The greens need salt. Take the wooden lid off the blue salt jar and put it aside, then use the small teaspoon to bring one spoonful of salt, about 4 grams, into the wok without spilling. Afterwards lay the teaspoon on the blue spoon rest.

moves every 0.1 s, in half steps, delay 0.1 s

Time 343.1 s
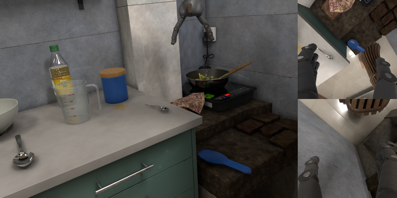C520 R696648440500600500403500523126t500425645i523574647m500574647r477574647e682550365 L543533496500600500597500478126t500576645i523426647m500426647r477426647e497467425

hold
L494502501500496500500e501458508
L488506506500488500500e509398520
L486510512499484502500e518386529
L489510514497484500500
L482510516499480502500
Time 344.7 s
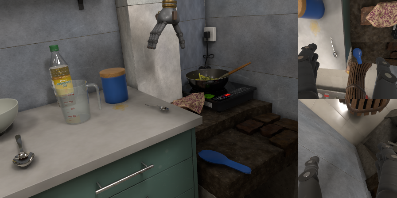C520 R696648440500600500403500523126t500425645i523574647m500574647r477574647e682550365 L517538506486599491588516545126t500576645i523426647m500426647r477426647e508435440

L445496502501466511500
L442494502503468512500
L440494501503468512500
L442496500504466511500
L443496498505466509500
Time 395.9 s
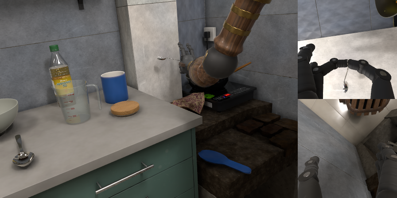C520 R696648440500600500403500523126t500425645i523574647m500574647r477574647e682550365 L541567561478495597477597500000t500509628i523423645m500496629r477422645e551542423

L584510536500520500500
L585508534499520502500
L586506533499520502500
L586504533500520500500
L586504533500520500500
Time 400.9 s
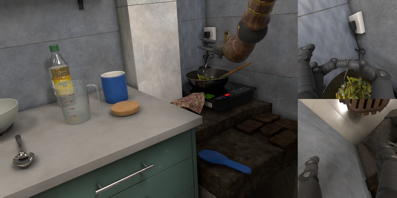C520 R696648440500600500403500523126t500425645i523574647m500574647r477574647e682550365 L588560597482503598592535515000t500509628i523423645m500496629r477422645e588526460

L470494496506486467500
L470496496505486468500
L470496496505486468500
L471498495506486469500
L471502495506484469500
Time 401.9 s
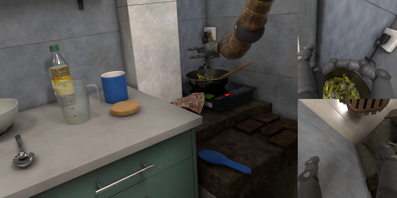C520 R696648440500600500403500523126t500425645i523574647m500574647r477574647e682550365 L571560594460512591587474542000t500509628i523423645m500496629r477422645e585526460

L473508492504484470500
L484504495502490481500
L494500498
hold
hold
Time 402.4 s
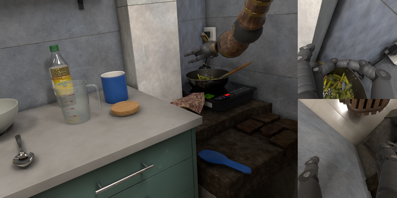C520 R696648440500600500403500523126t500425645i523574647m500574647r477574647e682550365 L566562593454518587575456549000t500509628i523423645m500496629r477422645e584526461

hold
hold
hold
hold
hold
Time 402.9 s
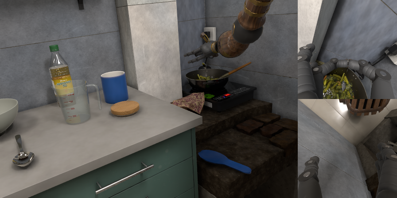C520 R696648440500600500403500523126t500425645i523574647m500574647r477574647e682550365 L566562593454518587575457550000t500509628i523423645m500496629r477422645e584526461

hold
hold
hold
hold
hold
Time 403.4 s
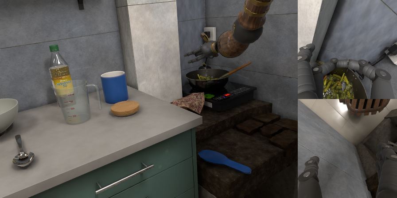C520 R696648440500600500403500523126t500425645i523574647m500574647r477574647e682550365 L566562593454518587575457550000t500509628i523423645m500496629r477422645e584526461

hold
hold
hold
hold
hold
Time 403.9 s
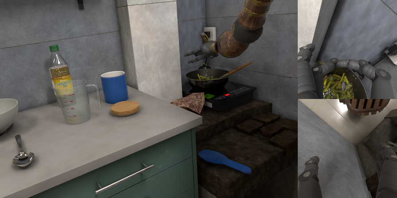C520 R696648440500600500403500523126t500425645i523574647m500574647r477574647e682550365 L566562593454518587575457549000t500509628i523423645m500496629r477422645e584526461

hold
hold
hold
hold
hold
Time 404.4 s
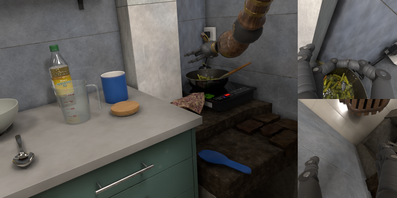C520 R696648440500600500403500523126t500425645i523574647m500574647r477574647e682550365 L566562593454518587575457550000t500509628i523423645m500496629r477422645e584526461

hold
hold
hold
hold
hold
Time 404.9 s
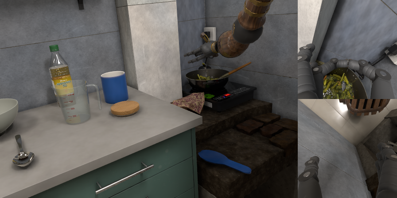C520 R696648440500600500403500523126t500425645i523574647m500574647r477574647e682550365 L566562593454518587575457550000t500509628i523423645m500496629r477422645e584526461

hold
hold
hold
hold
hold
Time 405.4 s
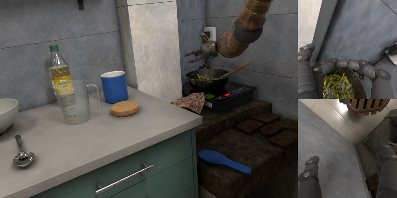C520 R696648440500600500403500523126t500425645i523574647m500574647r477574647e682550365 L566562593454518587575457550000t500509628i523423645m500496629r477422645e584526461

hold
hold
hold
hold
hold
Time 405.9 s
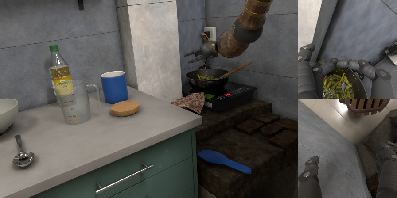C520 R696648440500600500403500523126t500425645i523574647m500574647r477574647e682550365 L566562593454518587575457550000t500509628i523423645m500496629r477422645e584526461

hold
hold
hold
hold
hold
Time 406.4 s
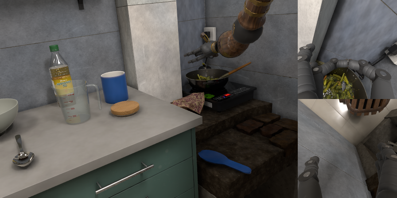C520 R696648440500600500403500523126t500425645i523574647m500574647r477574647e682550365 L566562593454518587575457550000t500509628i523423645m500496629r477422645e584526461

hold
hold
hold
hold
hold
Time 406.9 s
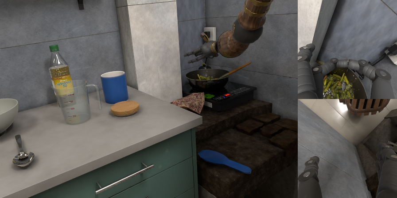C520 R696648440500600500403500523126t500425645i523574647m500574647r477574647e682550365 L566562593454518587575457549000t500509628i523423645m500496629r477422645e584526461

hold
hold
hold
hold
hold
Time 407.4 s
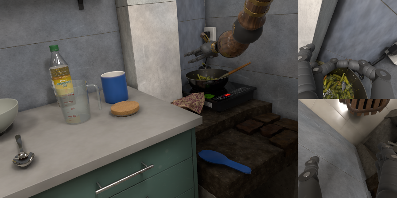C520 R696648440500600500403500523126t500425645i523574647m500574647r477574647e682550365 L566562593454518587575457550000t500509628i523423645m500496629r477422645e584526461

L506486477504506514500
L510472455509512527500
L508472442508514535500
L505472443508516535500
L503480444505516535500
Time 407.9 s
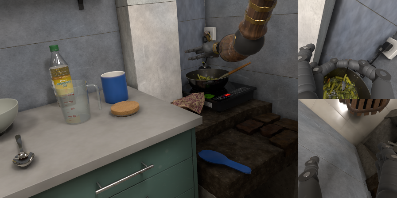C520 R696648440500600500403500523126t500425645i523574647m500574647r477574647e682550365 L567557585458507590585468542000t500509628i523423645m500496629r477422645e581535449

L504484447503516535500
L504490447501516534500
L502496446500516533500
L501500444498516534500
L501502444498516534500
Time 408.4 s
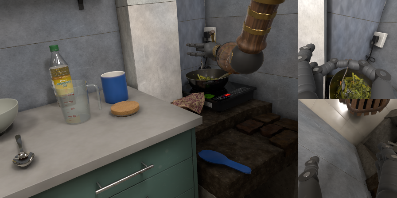C520 R696648440500600500403500523126t500425645i523574647m500574647r477574647e682550365 L569554571472495596596497528000t500509628i523423645m500496629r477422645e572545431

L502508443497518533500
L503512441494518533500
L502518440492518532500
L504522440494518531500
L506526438492518532500
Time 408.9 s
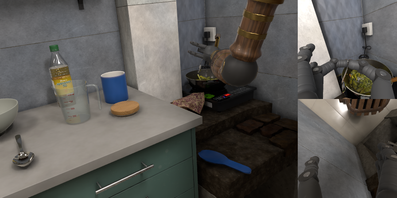C520 R696648440500600500403500523126t500425645i523574647m500574647r477574647e682550365 L570557555490493599595529511000t500509628i523423645m500496629r477422645e560548413

L505530435491518531500
L505532435489518530500
L507536434489518530500
L508538435488520528500
L509542433486520530500
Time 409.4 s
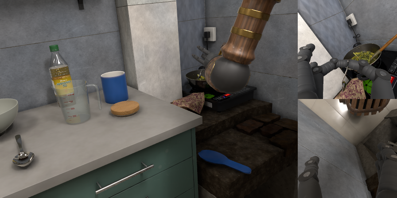C520 R696648440500600500403500523126t500425645i523574647m500574647r477574647e682550365 L572566537508502600583555492000t500509628i523423645m500496629r477422645e549545397

L508542432486520530500
L508544432488520528500
L508546432488520528500
L508546432488520528500
L506548431488520528500
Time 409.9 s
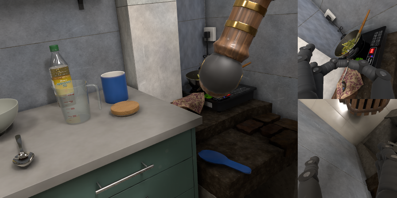C520 R696648440500600500403500523126t500425645i523574647m500574647r477574647e682550365 L574577520522517596564572472000t500509628i523423645m500496629r477422645e540540384

L506550431488520528500
L505550430486520527500
L505550430486522527500
L504550427486522527500
L503552428486522527500
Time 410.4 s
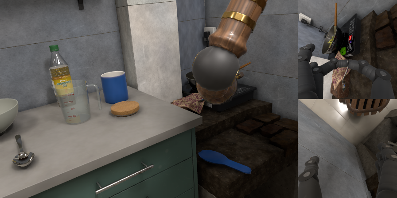C520 R696648440500600500403500523126t500425645i523574647m500574647r477574647e682550365 L575591501532536587536581453000t500509628i523423645m500496629r477422645e534534374

L501552427486522527500
L501552427486522527500
L499552428486522527500
L499552428487524526500
L497552426486524524500
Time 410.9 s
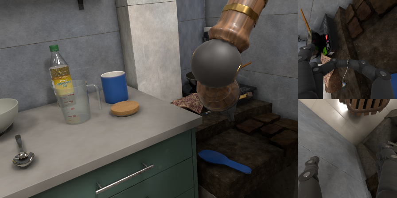C520 R696648440500600500403500523126t500425645i523574647m500574647r477574647e682550365 L576607479537558573499578438000t500509628i523423645m500496629r477422645e533530366

L494554427486524524500
L493552428485524526500
L493552428485524526500
L491552427484524523500
L491548431484524520500
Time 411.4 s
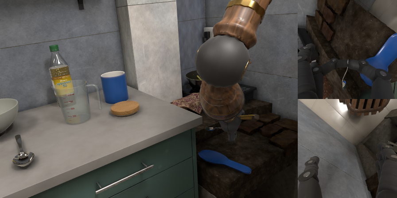C520 R696648440500600500403500523126t500425645i523574647m500574647r477574647e682550365 L575622458536575555467566432000t500509628i523423645m500496629r477422645e535528359

L492528458490516513500
hold
L500500500
hold
hold
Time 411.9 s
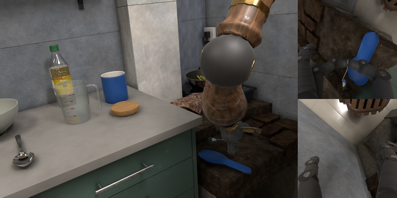C520 R696648440500600500403500523126t500425645i523574647m500574647r477574647e682550365 L573629449534582545453557432000t500509628i523423645m500496629r477422645e536528357

hold
hold
hold
hold
hold
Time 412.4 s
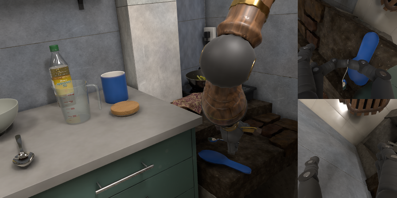C520 R696648440500600500403500523126t500425645i523574647m500574647r477574647e682550365 L573629449534582545453557432000t500509628i523423645m500496629r477422645e536528357

hold
hold
hold
hold
hold
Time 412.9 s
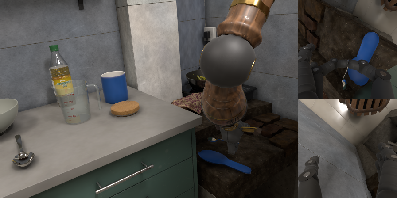C520 R696648440500600500403500523126t500425645i523574647m500574647r477574647e682550365 L573629449534582545453557432000t500509628i523423645m500496629r477422645e536528358

hold
hold
hold
hold
hold
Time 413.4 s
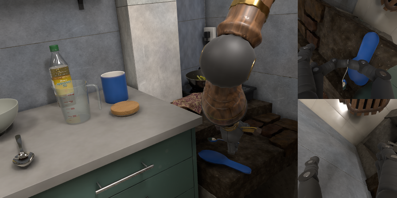C520 R696648440500600500403500523126t500425645i523574647m500574647r477574647e682550365 L573629449534582545453557432000t500509628i523423645m500496629r477422645e536528358

hold
hold
hold
hold
hold
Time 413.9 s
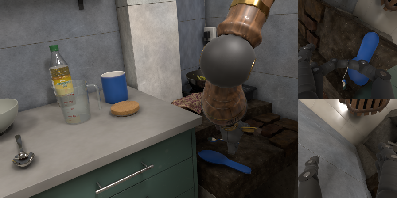C520 R696648440500600500403500523126t500425645i523574647m500574647r477574647e682550365 L573629449534582545453557432000t500509628i523423645m500496629r477422645e536528357

hold
hold
hold
hold
hold
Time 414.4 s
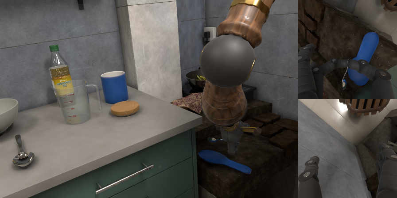C520 R696648440500600500403500523126t500425645i523574647m500574647r477574647e682550365 L573629449534582545453557432000t500509628i523423645m500496629r477422645e536528357

hold
hold
hold
hold
hold
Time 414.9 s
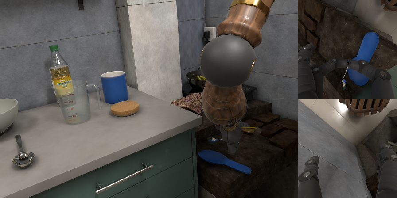C520 R696648440500600500403500523126t500425645i523574647m500574647r477574647e682550365 L573629449534582545453557432000t500509628i523423645m500496629r477422645e536528357

hold
hold
hold
hold
hold
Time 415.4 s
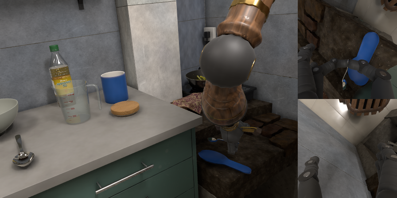C520 R696648440500600500403500523126t500425645i523574647m500574647r477574647e682550365 L573629449534582545453557432000t500509628i523423645m500496629r477422645e536528357

hold
hold
hold
hold
hold
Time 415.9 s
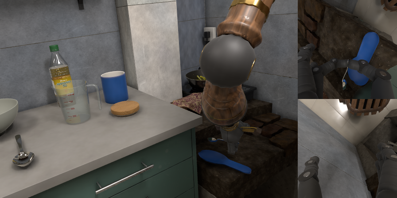C520 R696648440500600500403500523126t500425645i523574647m500574647r477574647e682550365 L573629449534582545453557432000t500509628i523423645m500496629r477422645e536528357

L507528498
L512556497500502500500
L515566497502504501500
L515562497502504501500
L510550497
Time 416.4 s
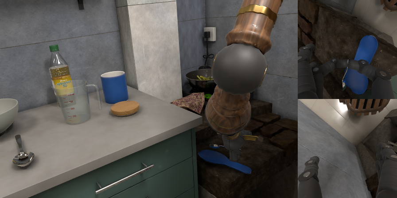C520 R696648440500600500403500523126t500425645i523574647m500574647r477574647e682550365 L575637448535582545452557433000t500509628i523423645m500496629r477422645e543533360

L501536498
L498524499
L500516500
hold
hold
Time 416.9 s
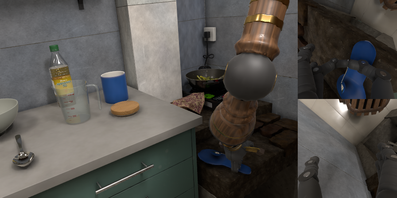C520 R696648440500600500403500523126t500425645i523574647m500574647r477574647e682550365 L576648448535582545451557434000t500509628i523423645m500496629r477422645e549538363

hold
hold
Lt500485490m500525479r500501500
hold
hold
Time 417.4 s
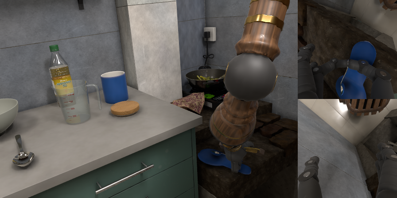C520 R696648440500600500403500523126t500425645i523574647m500574647r477574647e682550365 L576649448535582545451557434000t500509628i523423645m500496629r477422645e549538363

hold
hold
hold
hold
hold
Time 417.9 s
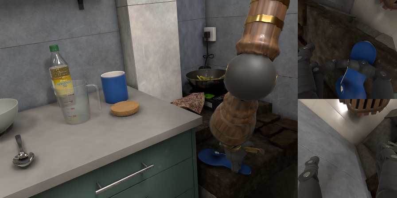C520 R696648440500600500403500523126t500425645i523574647m500574647r477574647e682550365 L576649448535582545451557434000t500509628i523423645m500496629r477423645e549538363

hold
hold
hold
hold
hold
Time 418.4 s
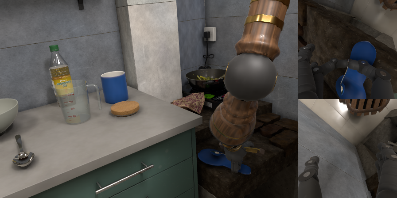C520 R696648440500600500403500523126t500425645i523574647m500574647r477574647e682550365 L576649448535582545451557434000t500509628i523423645m500496629r477423645e549538363

hold
hold
hold
hold
hold
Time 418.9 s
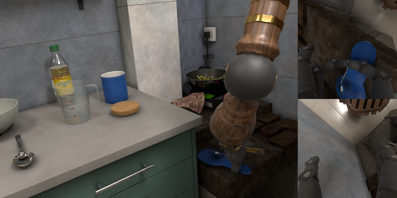C520 R696648440500600500403500523126t500425645i523574647m500574647r477574647e682550365 L576649448535582545451557434000t500509628i523423645m500496629r477423645e549538363

hold
hold
hold
hold
hold
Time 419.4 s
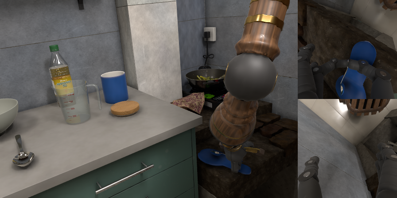C520 R696648440500600500403500523126t500425645i523574647m500574647r477574647e682550365 L576649448535582545451557434000t500509628i523423645m500496629r477423645e549538363

hold
hold
hold
hold
hold
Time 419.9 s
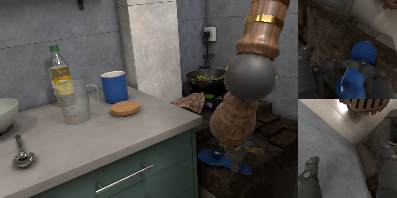C520 R696648440500600500403500523126t500425645i523574647m500574647r477574647e682550365 L576649448535582545451557434000t500509628i523423645m500496629r477423645e549538363

hold
hold
hold
hold
hold
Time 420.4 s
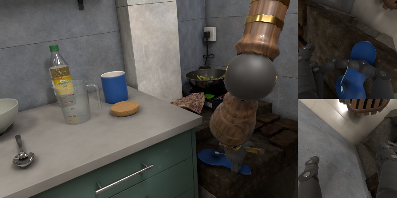C520 R696648440500600500403500523126t500425645i523574647m500574647r477574647e682550365 L576649448535582545451557434000t500509628i523423645m500496629r477423645e549538363

hold
hold
hold
hold
hold
